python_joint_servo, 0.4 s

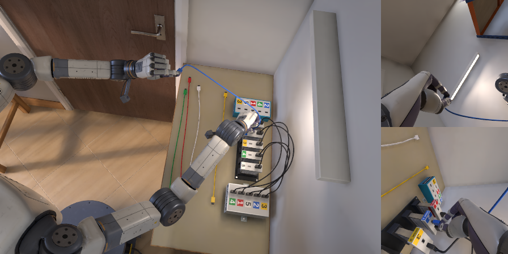R joints 49 26 -3 61 14 -60 -45, 747 -501 949, 22 -58 -78, 93 36 -1, 0, tips 16 41 125, 16 53 126, 6 44 66, -10 42 59, -22 40 54. L joints 89 6 -104 59 68 47 6, 671 -193 1199, 49 -86 -9, 29 26 -92, 0, tips 16 -38 124, 17 -56 126, 7 -45 62, -10 -43 56, -22 -42 51. Torso joints 703. Base. Camera 207 -480 2000, 37 17 -91, 50 -86 4
right.servo_j([0.850, 0.459, -0.057, 1.063, 0.241, -1.053, -0.782])
right.gripper.move(0.000)
right.move_thumb(0.016, 0.041, 0.125)
right.move_index(0.016, 0.053, 0.126)
right.move_middle(0.006, 0.044, 0.066)
right.move_ring(-0.010, 0.042, 0.059)
right.move_little(-0.022, 0.040, 0.054)
left.servo_j([1.550, 0.113, -1.807, 1.033, 1.190, 0.819, 0.108])
left.gripper.move(0.000)
left.move_thumb(0.016, -0.038, 0.124)
left.move_index(0.017, -0.056, 0.126)
left.move_middle(0.007, -0.045, 0.062)
left.move_ring(-0.010, -0.043, 0.056)
left.move_little(-0.022, -0.042, 0.051)
torso.move(0.703)
base.move(0.000, 0.000, 0.000)

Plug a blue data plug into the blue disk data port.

right.servo_j([0.841, 0.458, -0.056, 1.057, 0.242, -1.046, -0.782])
right.move_thumb(0.015, 0.051, 0.122)
right.move_index(0.017, 0.044, 0.123)
right.move_middle(0.006, 0.044, 0.068)
right.move_ring(-0.010, 0.041, 0.061)
right.move_little(-0.021, 0.040, 0.055)
left.servo_j([1.550, 0.109, -1.808, 1.028, 1.189, 0.819, 0.111])
left.move_thumb(0.019, -0.060, 0.115)
left.move_index(0.020, -0.033, 0.116)
left.move_middle(0.006, -0.045, 0.063)
left.move_ring(-0.011, -0.042, 0.056)
